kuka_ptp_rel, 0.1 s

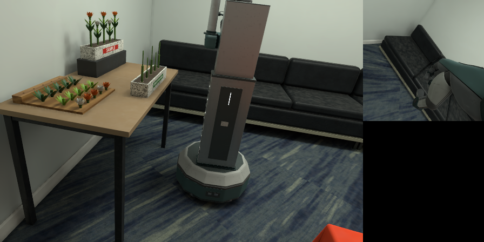R joints -7 9 133 0 -5, 507 64 1095, 1 -5 -100, 98 18 0, 20, tips 17 23 106, 17 71 108, 6 44 74. Torso joints 752. Base. Camera -1651 224 1281, 90 3 -43, 9 -99 11

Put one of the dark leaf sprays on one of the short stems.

PTP_REL {A1 -0.01, A2 0.12, A3 -0.12, A4 0.03, A5 0.00}
GRIP(20.0)
SET_base({forward -12.0, left 0.0, turn_left -0.37})
